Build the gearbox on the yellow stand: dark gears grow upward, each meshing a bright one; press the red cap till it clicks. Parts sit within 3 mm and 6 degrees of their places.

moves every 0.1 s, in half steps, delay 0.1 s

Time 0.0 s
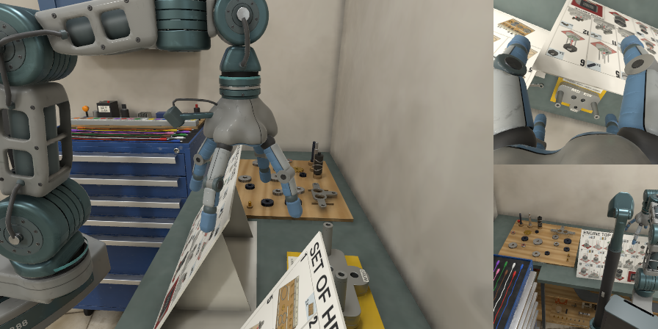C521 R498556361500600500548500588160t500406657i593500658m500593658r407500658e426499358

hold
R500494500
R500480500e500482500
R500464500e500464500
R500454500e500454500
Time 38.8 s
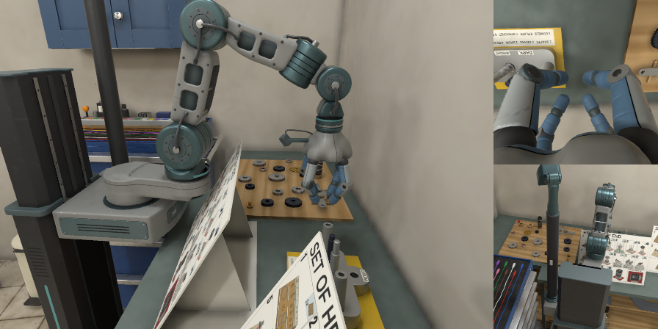C521 R547583420501600500579499561037t500472657i528500657m500528657r472500657e480489426

R510512612500500502500
R510512612
R510510612500502500500
R508510611
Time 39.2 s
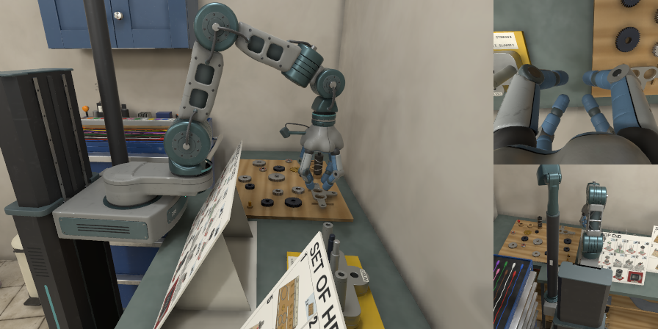C521 R549585444500600500579500561037t500472657i528500657m500528657r472500657e484490437

R508510611
R510510610
R510512612
R508512613
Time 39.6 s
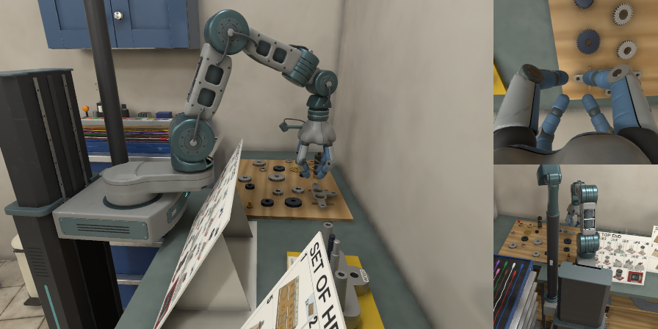C521 R551588468500600500580500560037t500472657i528500657m500528657r472500657e489492449

R508510611502502500500
R508510611
R510512610
R510512612500500498500
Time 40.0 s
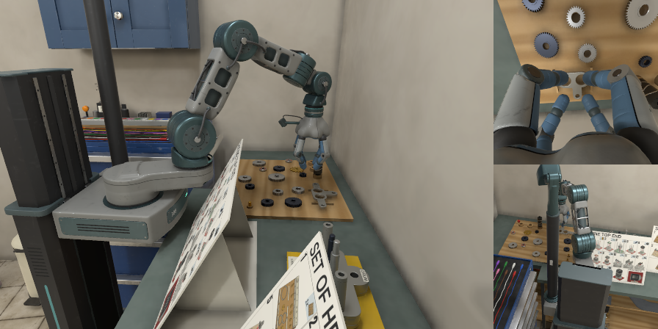C521 R553590492500600500580500560037t500472657i528500657m500528657r472500657e494497462

R508510613
R508510613
R510512610502502500500
R509526598
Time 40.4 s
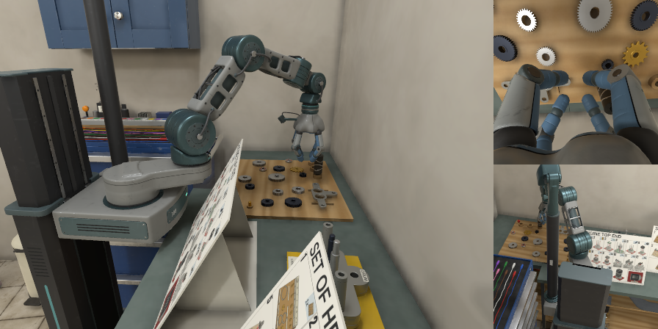C521 R555592516500600499581500559037t500472657i528500657m500528657r472500657e499506478

R506544582
R503560556
R504570530
R504562507
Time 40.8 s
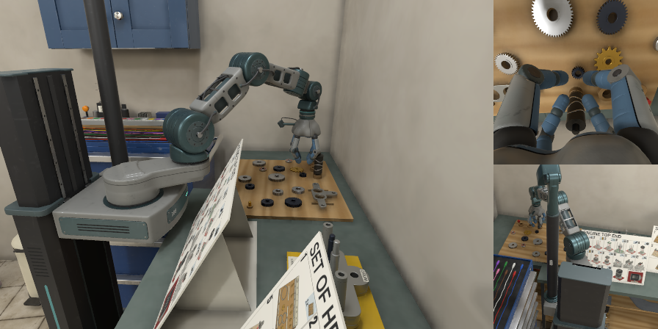C521 R556604530500600500581500559037t500472657i528500657m500528657r472500657e502516488

R502542500
R500520498
R500506500
hold
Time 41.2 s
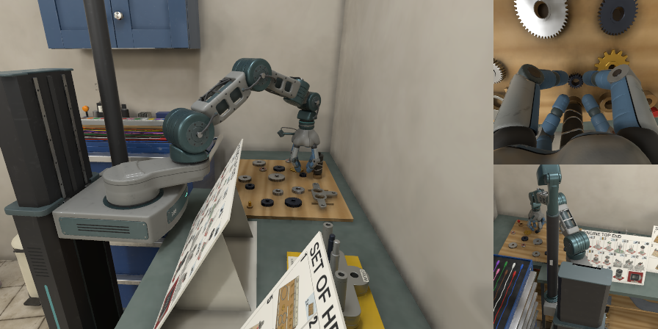C521 R557610530500600500581500559037t500472657i528500657m500528657r472500657e504518488

hold
R498514498
R496528499
R498532498
R500524500
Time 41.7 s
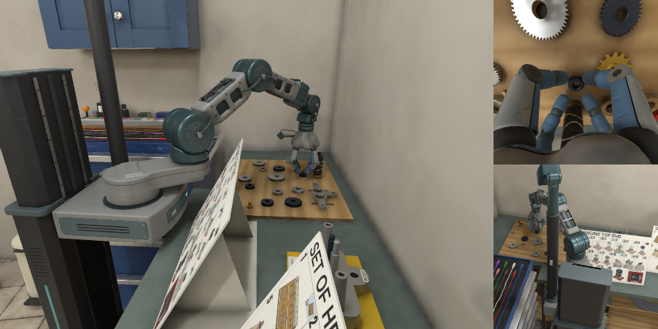C521 R556614530500600500581500559037t500472657i528500657m500528657r472500657e504520489

R500512500
R500504500
hold
hold
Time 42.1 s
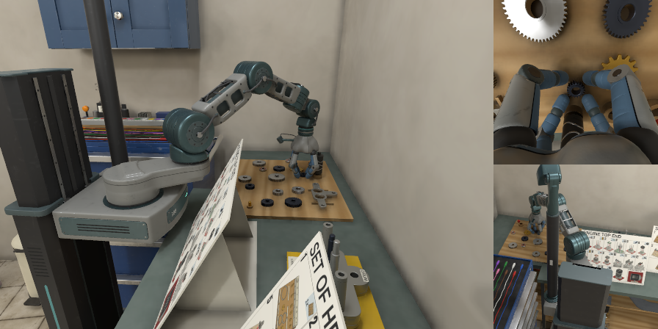C521 R556616530500600500581500559037t500472657i528500657m500528657r472500657e505520489

R500502500t500504500i496500500m500496500r504500500
R500504500
Rm500496500
Rt500504500i496500500m500496500r504500500
Rt500504500i496500500m500496500r504500500
Ri496500500m500496500r504500500
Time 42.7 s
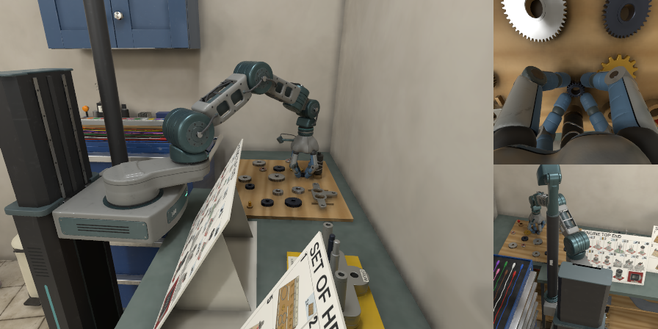C521 R556616530500600500581499559026t500478657i522500657m500523657r477500657e505520489

Rt500504500i496500500m500496500r504500500
Rt500504500i496500500m500495500r504500500
Rt500499500i499500500m500499500r501500500
R498502498t500504498i492500496m500491496r508500496
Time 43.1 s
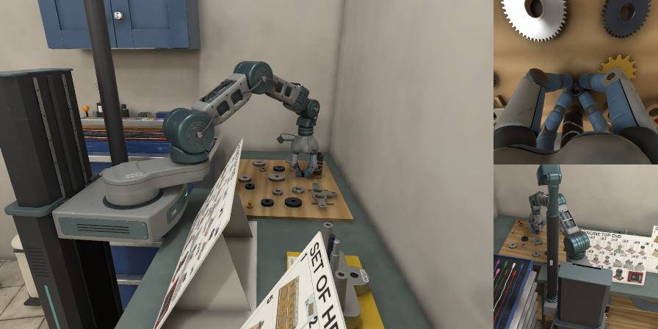C521 R556616530501600500581499559022t500480658i520500658m500521658r479500658e505520489

R498492498t500509495i484500492m500484492r516500492
R500476498t500513493i480500488m500479488r521500488
R500452498i480500489r520500489
R501434494m500481489
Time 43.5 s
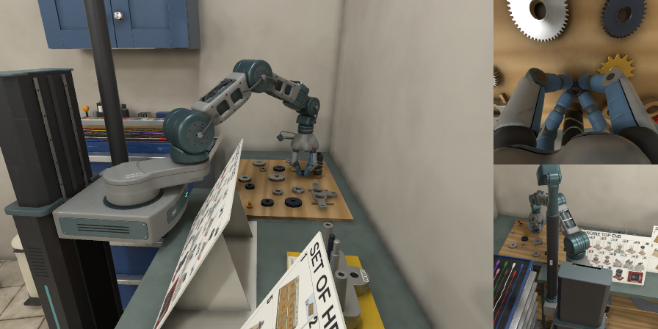C521 R556611529500600500581500559019t500481656i519500656m500519657r481500657e503518488

R499426476i481500490r519500490
R497428452
R493448424
R493470403
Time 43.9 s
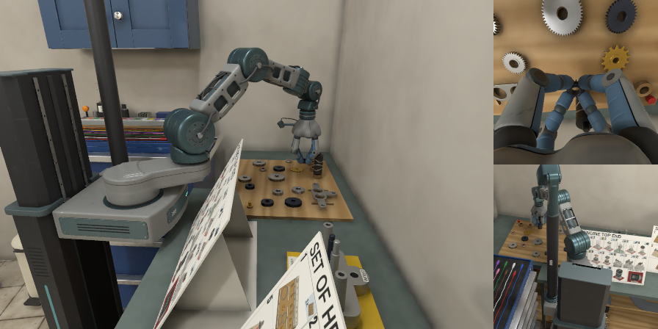C521 R555597520501600500581499559019t500481656i519500656m500519657r481500657e500508480

R493484391
R492488387498498500500
R492488387
R492488389
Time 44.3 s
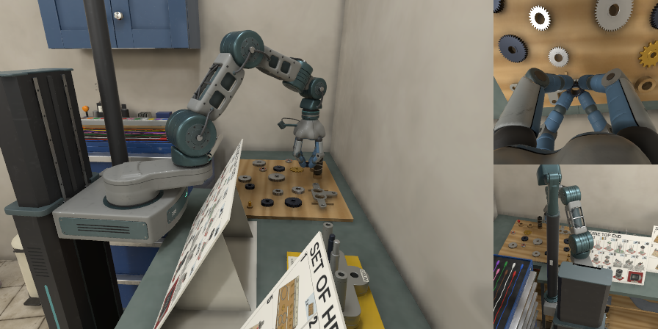C521 R553594496501600500580499560019t500481656i519500656m500519657r481500657e495499465

R492488387
R492488387500498502500
R492488389
R492490387
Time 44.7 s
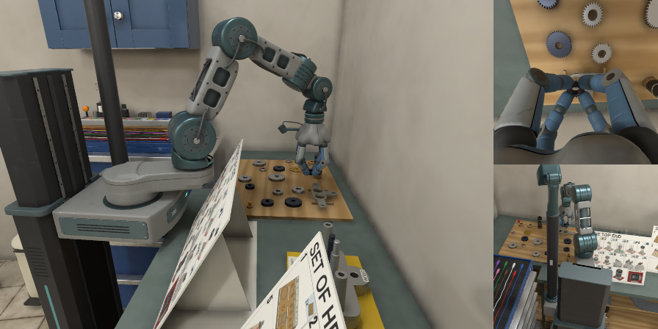C521 R552592472500600501580499560019t500481656i519500656m500519657r481500657e491493450

R492488387
R492488389
R492488389498498500500
R492488389
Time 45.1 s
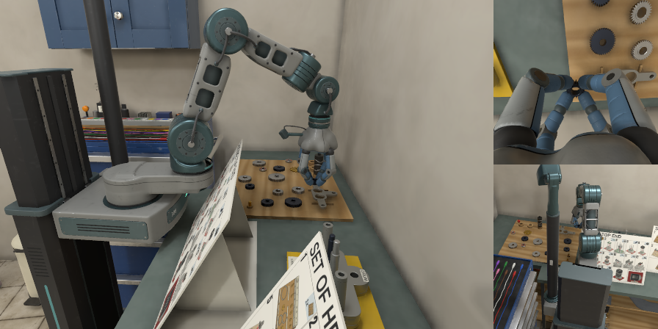C521 R550589448500600500579499561019t500481656i519500656m500519657r481500657e486491438

R492488387
R492488387
R490488390500498500500
R490488390
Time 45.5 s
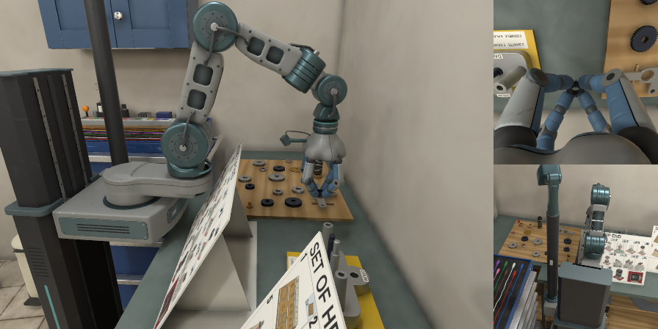C521 R548587425501600500579499562019t500481656i519500656m500519657r481500657e483490427

R492488387
R494488389
R493490391
R491490394
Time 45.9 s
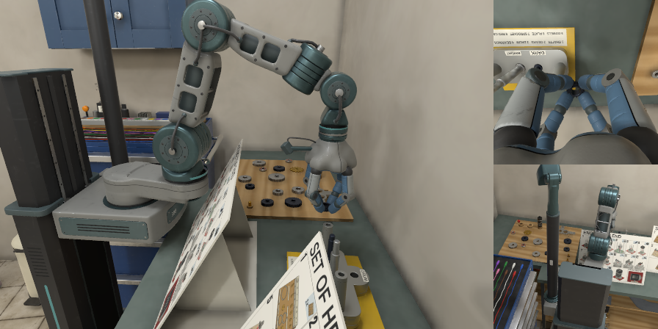C521 R546585401500600500579499562019t500481656i519500656m500519657r481500657e481490416

R494492407
R496498427
R497504452
R498508472498498500500
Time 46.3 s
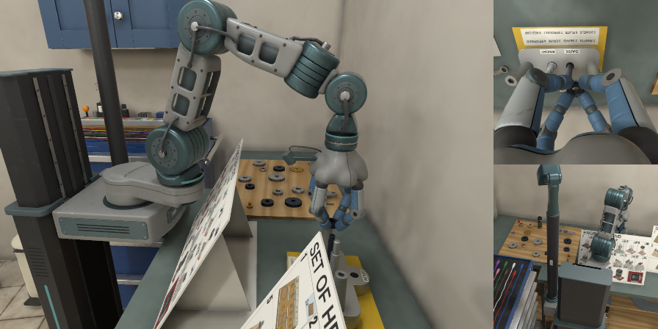C521 R544584384500600500579499562019t500481656i519500656m500519657r481500657e482491408

hold
hold
hold
hold
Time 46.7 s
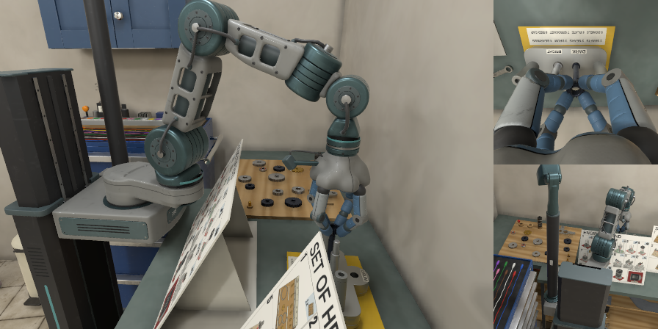C521 R544585383500600500578500563019t500481656i519500656m500519657r481500657e483491408

R500506500
R500512502t500510495r519500489
R500518502
R500524502
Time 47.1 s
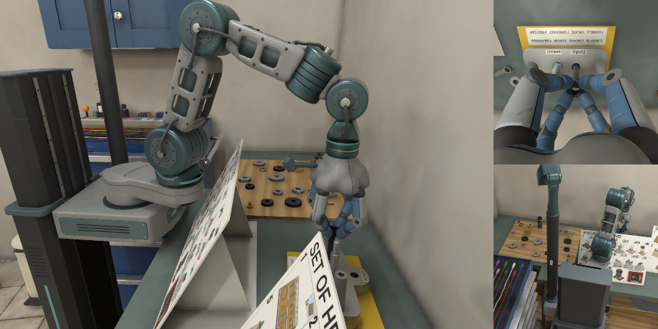C521 R544587383500600500578500563019t500481656i519500657m500519657r481500656e483492408

R500536500
R500548500
R498558500
R498562500
